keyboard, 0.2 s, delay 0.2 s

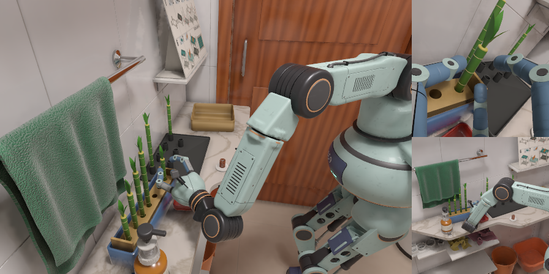R -104 480 618, -58 -2 81, 81 1 58, 38, tips 0 -27 147, 23 13 146, -23 13 147. Base. Camera 594, 0 51 86, 100 -1 0

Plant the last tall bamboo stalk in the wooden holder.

> d16 r1 w18 q5 x1
